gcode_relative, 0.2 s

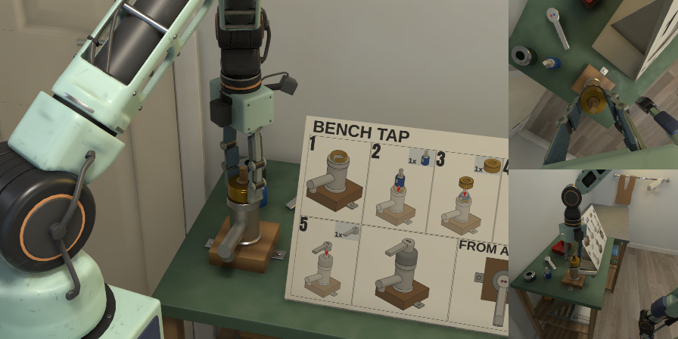R 550 2 145, 0 0 -100, -49 -87 0, 51. Base. Camera -501 -497 918, 77 35 -54, 40 -91 -2

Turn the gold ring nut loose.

G91 G1 X0.0 Y0.0 Z0.3 A0.0 B-0.1 C11.9 S41.1
